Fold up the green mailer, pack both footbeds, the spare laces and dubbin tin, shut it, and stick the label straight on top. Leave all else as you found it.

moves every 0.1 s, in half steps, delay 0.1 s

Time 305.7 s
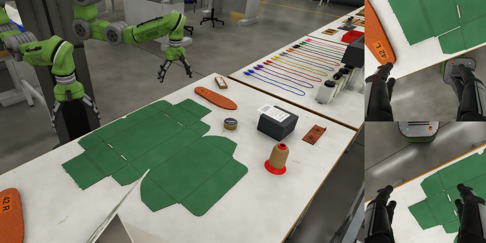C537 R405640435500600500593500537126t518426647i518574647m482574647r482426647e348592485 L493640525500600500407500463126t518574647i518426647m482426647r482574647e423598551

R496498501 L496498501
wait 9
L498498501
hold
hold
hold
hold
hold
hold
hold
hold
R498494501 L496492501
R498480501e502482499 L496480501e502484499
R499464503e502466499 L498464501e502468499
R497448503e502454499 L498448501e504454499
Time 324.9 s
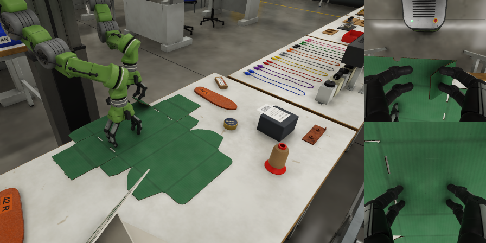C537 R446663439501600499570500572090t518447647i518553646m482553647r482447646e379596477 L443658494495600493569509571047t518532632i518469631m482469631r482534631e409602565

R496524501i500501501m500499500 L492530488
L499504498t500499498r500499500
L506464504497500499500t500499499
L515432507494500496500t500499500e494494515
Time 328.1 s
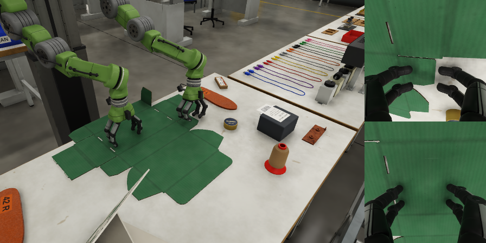C537 R446663439501600500570499572089t518447647i518552647m482553647r482446646e379595477 L513665472499596472571520567045t518530630i518469631m482469631r482531630e455588535

Rr500511502 L489510485
Ri500506501 L489508485
L492504490t500500501
L496500493t500498501
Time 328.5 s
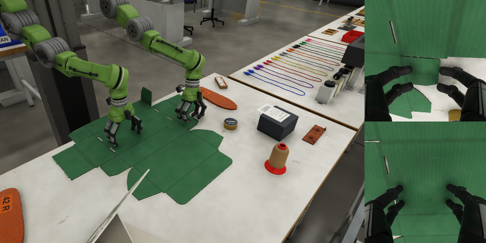C537 R446663439501600500570499572089t518447647i518552647m482553647r482446647e379595477 L512665470500596472571520568048t518533630i518469631m482469631r482531630e454588534

L498494494
Rr500512502 L497488492t500496500
Ri500507500 L497482492t500495499
Rr500512501 L494476489t500494499
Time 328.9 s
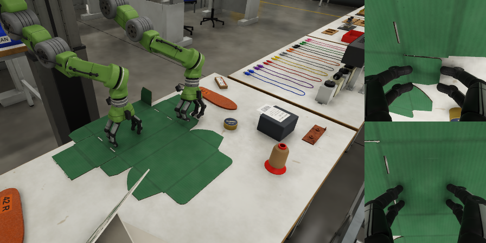C537 R446663439501600500570500572089t518447647i518552647m482553647r482446647e379595477 L511663470499596472571520567050t518535632i518469631m482469631r482531630e453588534

L491472486t500493498
Rr500513501 L488468483498498501500t500492498
Ri500507501 L482468479497498497500t500491497
Rm500499500 L478470474496498493500
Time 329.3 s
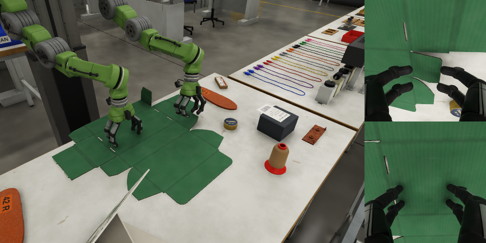C537 R446663439501600500570500572089t518447647i518552646m482553646r482446646e379595477 L510657469500596472571520568050t518535632i518469631m482469631r482531630e451588534

L473476471495500491500t500491497
L469482466496500493500t500491498
Ri500508501r500514502 L467488465496498493500
L467498465498498494500t500495501
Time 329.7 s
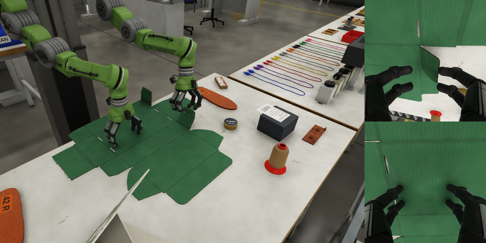C537 R446663439501600500570500572089t518447647i518553646m482553646r482446646e379595477 L506650465507595469572517567044t518529628i518469631m482469631r482531630e446590535

Rt500499500 L468508467501498497500t500499503
L469518464504498501500t500502504
L466530463507498502500t500505505
Ri500506501 L467538465507498502500t500508507
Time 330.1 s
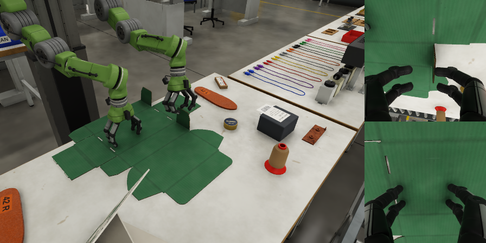C537 R446663439501600499570500572091t518447647i518554647m482553646r482448647e379595477 L500647458510595470572514568037t518522626i518469631m482469631r482531630e442590532

L467544465507498502500t500511508
Ri500505500 L471530459507498502500t500506503
Rr500511502 L470534462510498503500t500504501e498486463
Ri500505500e499504503 L472542467508498504500e500490464
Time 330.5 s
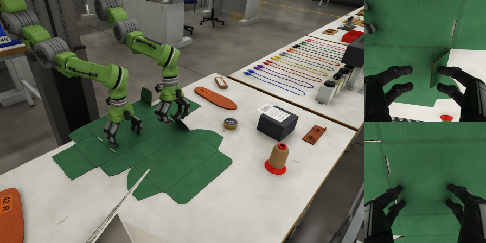C537 R446663439501600500570500572091t518447647i518554647m482553646r482447647e379595477 L493654451510597476571510570047t518532633i518469631m482469631r482531630e440589526

L476550472506500504500t500500499e500492470
L484546478
L494534487t500498498
Ri500505501 L501502497
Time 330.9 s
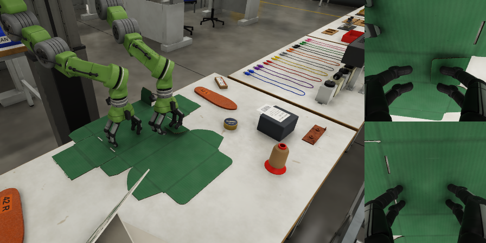C537 R446663439501600499570500572091t518447647i518554646m482553646r482447647e379595477 L487663446507598481570509571048t518533632i518469631m482469631r482531630e441586520

Rm500501500 L506470504497500499500t500498500
Ri500505501r500512501 L511434513491500492500
L510412528485500486500t500498500
L505418553485500488500
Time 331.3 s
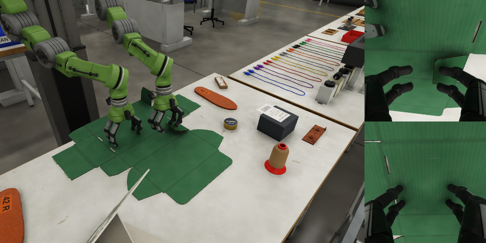C537 R446663439501600499570500572091t518447647i518554646m482553646r482447647e379595477 L488656446510597478571509570047t518532631i518469631m482469631r482531630e439588523

Ri500504501 L507442576493500498500t500499500
L511474595501500508500t500501500
Rr500511502 L518494608505502515500t500501500
L520506614508502516500
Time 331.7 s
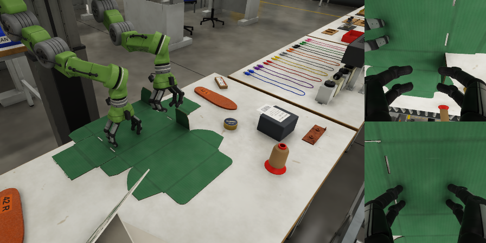C537 R446663439501600499570500572091t518447647i518554646m482553646r482447646e379595477 L488643461513595472571511570045t518530631i518469631m482469631r482531630e433595537

L522510615508502518500e502510550
Ri500504501 L529520610510498518500e510508541
L540532605510494518500e519504532
Ri500504501 L551542599510492518500e528500526
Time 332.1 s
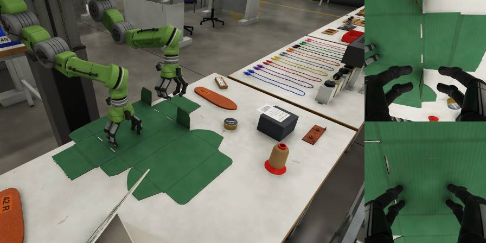C537 R446663439501600499570500572091t518447647i518553646m482553646r482447646e379595477 L492645484502597476570516570046t518531631i518469631m482469631r482531630e433597548

L554548598510490518500e535500522
L556548595510490518500e539498521
L553546594508490516500
L542536572506492513500
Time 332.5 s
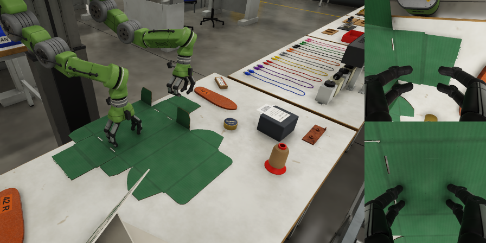C537 R446663439501600499570500572090t518447647i518553646m482553646r482447646e379595477 L501654505491598481563520575046t518531631i518469631m482469631r482531630e440597553

L523520537
hold
hold
L501502496
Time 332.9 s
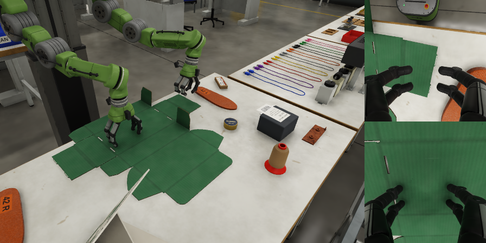C537 R446663439501600499570500572090t518447647i518553646m482553646r482446647e379595477 L506658515486598483559522578046t518531631i518469631m482469631r482531630e444597555

Rr500513502 L500516500
L496538506
L494548506
L496542501
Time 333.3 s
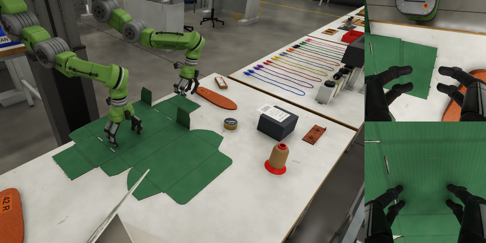C537 R446663439501600499570500572090t518447647i518553646m482553646r482446647e379595477 L505661516487598483559521578046t518531631i518469631m482469631r482531630e444598556

L499526496
Rr500513501 L497514492
L492508488
Ri500505501 L485508482
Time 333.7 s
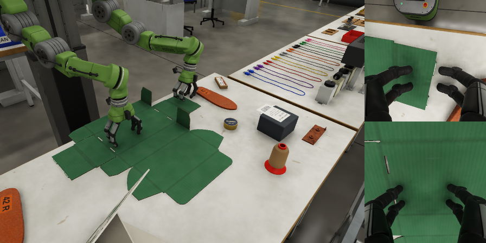C537 R446663439501600499570500572090t518447647i518553646m482553646r482446647e379595477 L504666516487598483559521578046t518531630i518469631m482469631r482531630e443600556

L486506484501500502500
L492504488501500504500
L495502491504498507500t500496500
Rr500514502 L497500492510498511500t500494500
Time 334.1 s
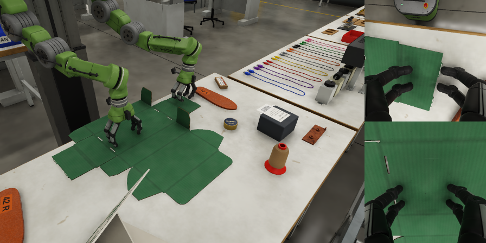C537 R446663439501600500570500572090t518447647i518553646m482553646r482446646e379595477 L503666514487598484559520578050t518535631i518469631m482469631r482531630e442600555

L497496492517498518500t500493499
L499492490521498525500t500492498
L499490490526500527500t500491498
L497490491529500528500t501490497
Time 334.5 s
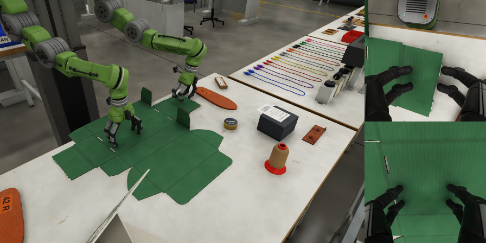C537 R446663439501600500570500572090t518447647i518553646m482553646r482446646e379595477 L502665514476597494557519580051t518536632i518469631m482469631r482531630e449594551

L494488489527502529500t501489497
Ri500506501r500515501 L492488490522506528500
L488488489515512525500t500490497
L486488490505520520500t500490497
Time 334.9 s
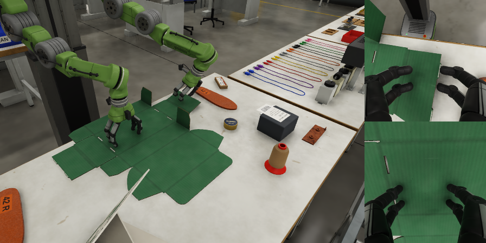C537 R446663439501600500570500572090t518447647i518552647m482553646r482446646e379595477 L502662514458590512556515581048t519533631i518469631m482469631r482531630e464581540

Rr500516502 L485490493495528516500
L485494494488532515500
Ri500506501 L485494494483532512500e488514502
L485494494480532509500
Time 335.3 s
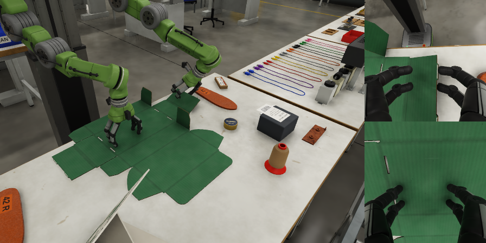C537 R446663439501600500570500572090t518447647i518553647m482553646r482446646e379595477 L499659514450585520568524570044t519529630i518469631m482469631r482531630e470575536

Ri500506501 L489494498479532505500t499495499
L494496500477530501500t499496500
Rr500516501 L498494501476526498500
Ri500506501 L498490501475522494500t499498501
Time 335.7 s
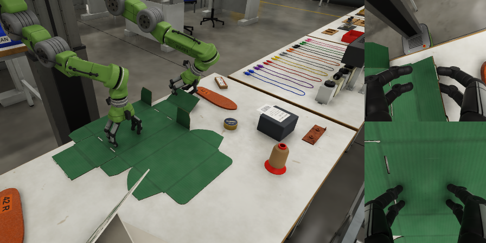C537 R446663439501600500570500572090t518447647i518553647m482553646r482447647e379595477 L498657515452586518580535549042t518527629i518469631m482469631r482531630e464580539

L495480498477516487500t499499501
Ri500506501 L490470491476508481500t500500501
L483458482477502476500t500502501
L479450475479498475500
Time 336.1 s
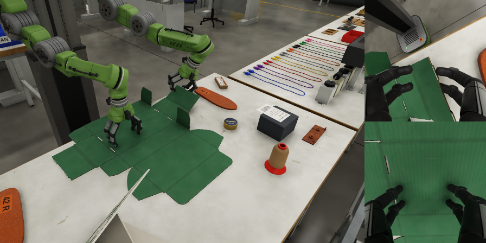C537 R446663439501600500570500572091t518447647i518554647m482553646r482447646e379595477 L497653515462592508588533533041t518526630i518469631m482469631r482532631e454587546

L474446467481496475500t500504500
L469446458481492475500t501503500r500498500
Ri500505501 L461446448481486475500
L456450439482482477500
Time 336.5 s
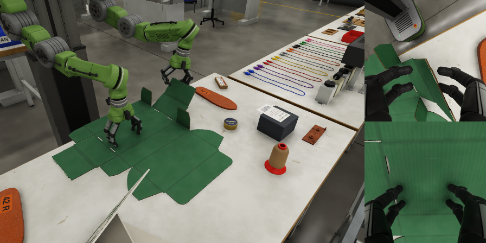C537 R446663439501600500570500572091t518447647i518554647m482553646r482447646e379595477 L492642509481598493593520532045t518530631i518469631m482469631r482532631e439591552

L449460431482480479500t500501500r500498499
Ri500504501r500515502 L443470424483478481500
L439482419483476482500
Rr500514502 L436494418482476483500
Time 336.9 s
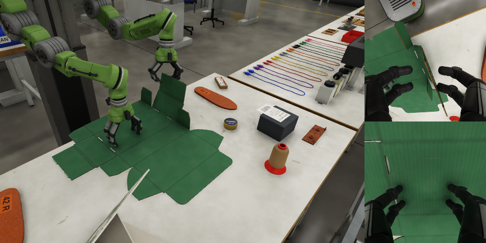C537 R446663439501600500570499572091t518447647i518554647m482553646r482448646e379595477 L481633495500598480590509543046t519531631i518469631m482469631r482531631e426594555

L438504422483476487500
L444512428487476492500
L467506452491478499500e484512495
Ri500504500 L500490487495480504500e499502496
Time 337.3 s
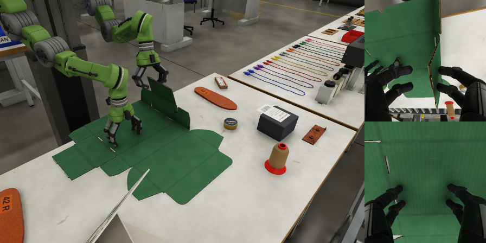C537 R446663439501600499570500572091t518447647i518554647m482553646r482447647e379595477 L469632479515594471581505558046t519531631i518469631m482469631r482531630e417598556

L534470520496484506500r500500501e511492501
Ri500503500 L557456542494486508500r500501500
L562456551496490508500
Ri500503501 L557462550498496507500
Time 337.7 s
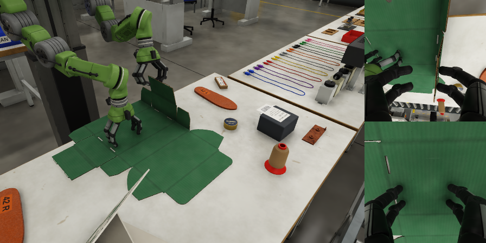C537 R446663439501600499570500572091t518447647i518554646m482553646r482447647e379595477 L472626482516594469573510567047t519532631i518469631m482469631r482530631e418597556

Rr500514501 L541476535499500504500
L522490516
L509500501500500500500
Ri500503501
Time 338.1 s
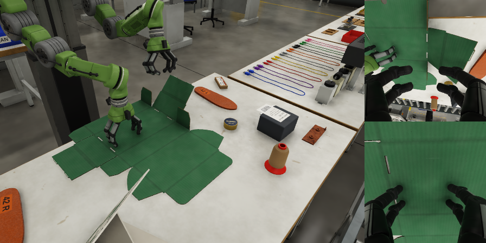C537 R446663439501600499570500572091t518447647i518554646m482553646r482447647e379595477 L480620490513594467572514568046t519531631i518469631m482469631r482531630e421594557

hold
Ri500502502 Lt500501502i500498502m500498502r500502502
Rm500500501 Lt500510510i500489510m500489510r500511510
Rr500513502 Lt500525516i500474516m500474516r500526516
Lt500535513i500468514m500468514r500532514
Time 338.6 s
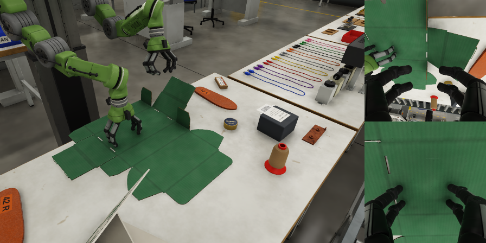C537 R446663439501600499570500572091t518447647i518554646m482553647r482447646e379595477 L480620490514593467572513568052t519534634i518466634m482466634r482534634e421594557

Rm500499500 Lt500530506i500473507m500473507r500527507
Ri500502501 Lt500518500i500481500m500481500r500519501
Lt500508499m500491499
hold
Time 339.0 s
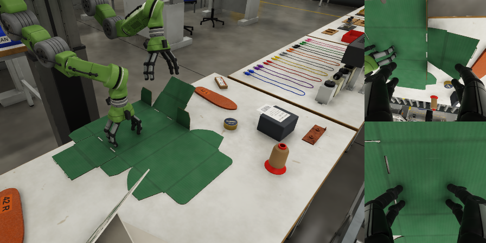C537 R446663439501600499570499572090t518447647i518553647m482553647r482447647e379595477 L480620490514593467572513568125t519571647i518430647m482430647r482570647e421594557

Rr500514501
R495520504t500506500i500496500m500495500r500509500 Lt500490500i500506500m500506500r500494500
R495492504t500511497i500490498m500490498r500512498 Lt500486500i500512500m500512500r500488500
R495464504t500511496i500488497m500489496r500512496 L499508484504500501500i500512500m500512500r500488500
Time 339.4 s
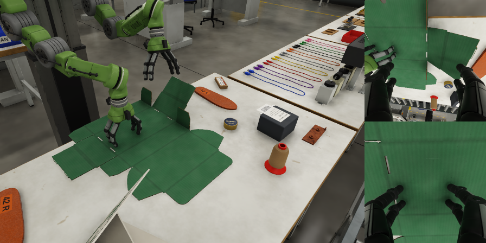C537 R446663439501600500570500572087t518450647i518553647m482551647r482449646e379595477 L480621489514594467572513568123t519568647i518430647m482430647r482571647e421594557

R494438500t500508495i500488493m500488491r500512490 L488516466511498501500t500492500i500511500m500511500r500489500
R480436498501500497500t500505495i500488487m500487486r500512486 L479520452515498501500t500495500i500512500m500511500r500489500
R463452496504500494500t500506492i500490487r500506490 L477524444517498501500t500495500i500511500m500510500r500489500
R448472490508500493500i500496493m500497493r500503493 L478528442519496500500t500495500i500505500m500504500r500496500
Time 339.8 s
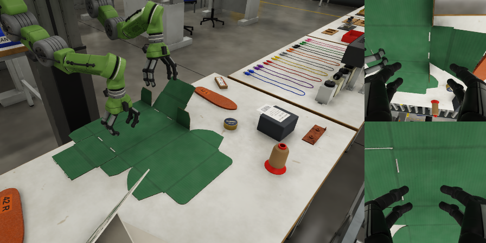C537 R444652439502600500570499572058t518461640i518535637m482534635r482467635e377594478 L479625482513596475571509570096t519557647i518445647m482445647r482556647e423593553

R436490486509500490500i500498496m500499497r500501497 L480530441519496500500t500494500i500503500m500504500r500496500
R429500484511500490500 L482534447516498503500t500495501i500514500m500514500r500487500
R425502485511500488500t500502497r500501500 L483542455513500506500t500503500i500501500m500502500r500499500
R425504490511500490500t500504496 L482548466511500509500t500499500r500501500
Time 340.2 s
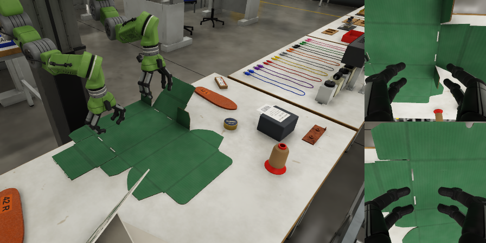C537 R431650436509599507569489571051t518465635i518531631m482531631r482469630e366596479 L475631471511599488569501572080t519551647i518455647m482455647r482546647e426590541

R427506495511500494500t500505499i500493498m500493498r500507498 L483554476510500511500i500494500
R429510501511500501500t500501500i500500501m500499500r500500499 L488558483508500510500
R430514507513500506500t500502499i500496499m500496499r500504499 L493562492506500506500
R431518513515500512500t500500498i500503501m500503501r500497501 L497562497504500505500
